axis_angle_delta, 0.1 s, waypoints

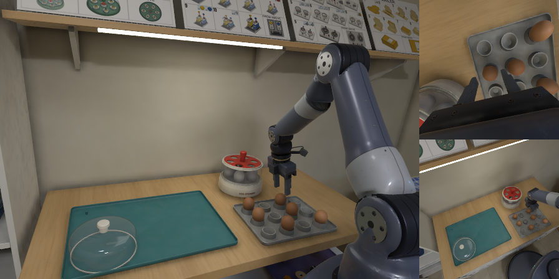R 482 -240 86, -5 -20 -98, -97 25 -1, 55. Base. Camera -58 563 540, 75 -60 -29, -61 -79 7

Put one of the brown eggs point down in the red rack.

position: 0.0 0.0 -1.0
base: 0.0 0.0 0.0
